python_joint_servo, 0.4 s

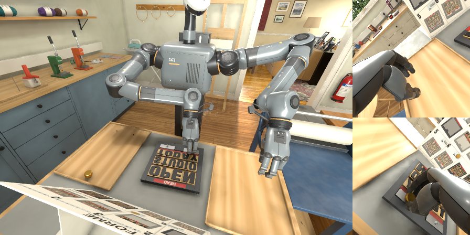R joints 70 25 -84 117 36 -88 97, 431 128 45, -7 -1 -100, 98 19 -7, 18, tips 13 29 123, 25 64 124, 6 64 124, -14 43 57. L joints 45 113 -65 129 63 -34 52, 513 388 113, 0 0 -100, -100 1 0, 39, tips 16 -18 124, 26 -74 125, 6 -74 125, -13 -40 66. Torso joints 658. Base. Camera 945 201 538, -80 -23 -55, -29 96 2
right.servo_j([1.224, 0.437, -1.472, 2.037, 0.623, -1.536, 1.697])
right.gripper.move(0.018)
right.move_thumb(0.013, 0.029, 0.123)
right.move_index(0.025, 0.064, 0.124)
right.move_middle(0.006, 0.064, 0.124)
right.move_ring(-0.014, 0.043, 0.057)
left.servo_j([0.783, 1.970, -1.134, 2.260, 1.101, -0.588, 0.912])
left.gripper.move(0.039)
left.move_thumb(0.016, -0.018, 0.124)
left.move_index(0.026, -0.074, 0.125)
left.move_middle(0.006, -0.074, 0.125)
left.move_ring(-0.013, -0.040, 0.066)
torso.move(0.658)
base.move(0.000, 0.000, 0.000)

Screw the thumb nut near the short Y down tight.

right.servo_j([1.231, 0.448, -1.471, 2.039, 0.633, -1.506, 1.646])
right.move_thumb(0.012, 0.029, 0.123)
right.move_middle(0.006, 0.065, 0.124)
right.move_ring(-0.013, 0.043, 0.056)
left.servo_j([0.783, 1.969, -1.135, 2.260, 1.100, -0.588, 0.912])
left.move_thumb(0.017, -0.019, 0.124)
